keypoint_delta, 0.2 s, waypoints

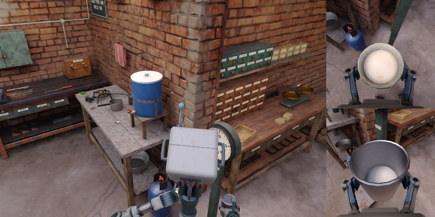R 372 1150 928, 7 38 92, 100 -1 -7, 77. L 88 1164 1009, 32 66 68, 90 0 -43, 71. Base. Camera 1313, 0 48 88, 100 1 0

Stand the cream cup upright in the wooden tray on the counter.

R501500500510500500491500501 L501499501495502501505502496 B500443524
